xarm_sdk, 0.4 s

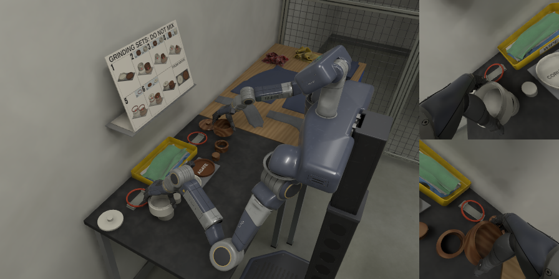R 552 -316 97, 0 0 -100, 100 -1 0, 96, tips 14 -13 123, 21 105 124, 4 102 126, -13 99 123, -28 97 106. L 528 257 99, 0 0 -100, -100 0 0, 96, tips 15 11 123, 21 -105 124, 4 -104 126, -13 -100 122, -28 -100 104. Base. Camera -92 982 1170, 38 -68 -63, -87 -49 1
right.set_servo_cartesian([552.3, -316.1, 96.8, -179.9, 0.0, 89.2])
right.set_gripper_position(850)
right.move_thumb(13.9, -12.8, 122.7)
right.move_index(20.6, 104.5, 124.4)
right.move_middle(3.8, 102.5, 125.9)
right.move_ring(-12.9, 98.7, 122.5)
right.move_little(-28.0, 97.4, 106.0)
left.set_servo_cartesian([528.4, 257.0, 99.3, 179.9, 0.0, -89.9])
left.set_gripper_position(850)
left.move_thumb(14.5, 10.6, 123.5)
left.move_index(21.5, -105.4, 124.0)
left.move_middle(3.8, -104.1, 125.8)
left.move_ring(-12.6, -100.0, 122.2)
left.move_little(-28.0, -99.7, 104.2)
base.move(0.0, 0.0, 0.0)

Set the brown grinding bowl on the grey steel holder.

right.set_servo_cartesian([549.1, -298.8, 98.9, -179.8, 0.1, 89.3])
right.set_gripper_position(304)
right.move_thumb(16.5, 34.7, 123.9)
right.move_index(20.2, 80.7, 128.0)
right.move_middle(4.1, 84.2, 124.4)
right.move_ring(-12.7, 95.2, 122.0)
right.move_little(-28.0, 94.4, 107.0)
left.set_servo_cartesian([529.8, 220.3, 102.1, 180.0, 0.1, -90.0])
left.set_gripper_position(756)
left.move_thumb(13.0, -21.4, 127.5)
left.move_index(20.6, -88.0, 127.9)
left.move_middle(4.7, -89.9, 126.3)
left.move_ring(-12.4, -94.9, 122.6)
base.move(0.2, 0.0, 0.0)
